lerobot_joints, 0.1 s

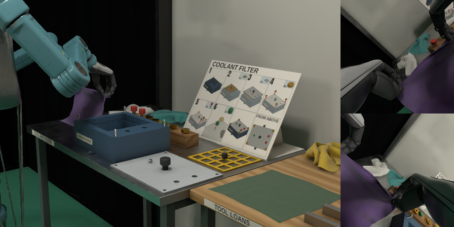R joints 35 23 -56 111 4 -86 59, 469 -90 141, 9 0 -100, 100 -1 9, 0, tips 15 42 123, 20 56 125, 5 56 125. L joints 20 12 -35 112 -5 -84 36, 470 103 141, 9 0 -100, -100 1 -9, 1, tips 16 -42 122, 21 -57 124, 4 -58 124. Torso joints 418. Base. Camera -447 -1663 511, 60 76 -24, 79 -62 0
{"right_j1.pos": 35.4, "right_j2.pos": 23.5, "right_j3.pos": -55.8, "right_j4.pos": 110.6, "right_j5.pos": 4.5, "right_j6.pos": -85.7, "right_j7.pos": 58.8, "right_grip.pos": 0, "right_thumb_x.pos": 15.2, "right_thumb_y.pos": 41.7, "right_thumb_z.pos": 123.1, "right_index_x.pos": 20.4, "right_index_y.pos": 55.7, "right_index_z.pos": 125.0, "right_middle_x.pos": 4.6, "right_middle_y.pos": 55.7, "right_middle_z.pos": 124.7, "left_j1.pos": 20.1, "left_j2.pos": 11.6, "left_j3.pos": -34.8, "left_j4.pos": 111.6, "left_j5.pos": -5.2, "left_j6.pos": -84.0, "left_j7.pos": 36.3, "left_grip.pos": 1, "left_thumb_x.pos": 16.0, "left_thumb_y.pos": -41.6, "left_thumb_z.pos": 121.9, "left_index_x.pos": 21.2, "left_index_y.pos": -57.2, "left_index_z.pos": 123.7, "left_middle_x.pos": 4.2, "left_middle_y.pos": -58.0, "left_middle_z.pos": 123.7, "t1.pos": 417.9, "forward.pos": 0.0, "left.pos": 0.0, "turn_left.pos": 0.0}

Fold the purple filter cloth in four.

{"right_j1.pos": 38.0, "right_j2.pos": 23.0, "right_j3.pos": -54.7, "right_j4.pos": 111.1, "right_j5.pos": 5.3, "right_j6.pos": -87.2, "right_j7.pos": 57.7, "right_grip.pos": 0, "right_thumb_x.pos": 16.3, "right_thumb_y.pos": 52.3, "right_thumb_z.pos": 118.7, "right_index_x.pos": 19.9, "right_index_y.pos": 45.8, "right_index_z.pos": 121.2, "right_middle_x.pos": 4.8, "right_middle_y.pos": 52.6, "right_middle_z.pos": 123.4, "left_j1.pos": 25.0, "left_j2.pos": 13.3, "left_j3.pos": -36.6, "left_j4.pos": 111.9, "left_j5.pos": -2.7, "left_j6.pos": -86.3, "left_j7.pos": 38.3, "left_grip.pos": 0, "left_thumb_x.pos": 16.8, "left_thumb_y.pos": -49.3, "left_thumb_z.pos": 119.0, "left_index_x.pos": 20.8, "left_index_y.pos": -51.6, "left_index_z.pos": 121.7, "left_middle_x.pos": 4.3, "left_middle_y.pos": -55.9, "left_middle_z.pos": 122.8, "t1.pos": 417.6, "forward.pos": 0.0, "left.pos": -0.1, "turn_left.pos": 0.0}
